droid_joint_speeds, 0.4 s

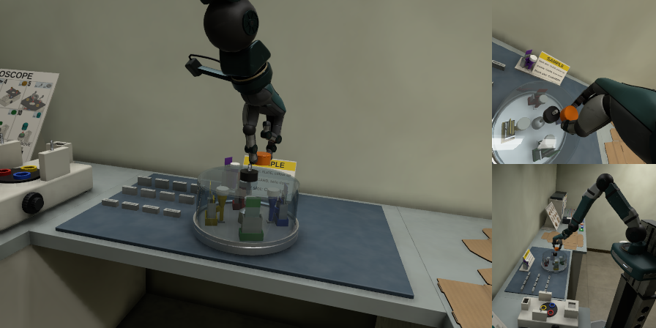R joints 47 39 119 -15 0, 428 -373 166, 0 0 -100, 68 -73 0, 16, tips 15 26 124, 15 69 126, 6 45 63. Torso joints 827. Base. Camera -186 -270 313, 96 -12 -26, -10 -99 7

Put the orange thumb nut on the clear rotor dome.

[-0.09, 0.02, 0.00, -0.01, -0.01, 0.99, 0.000, 0.000, 0.000, 0.000, 0.000, 0.000, 0.000, 0.000, 0.000, 0.000, 0.000, 0.000, 0.000]
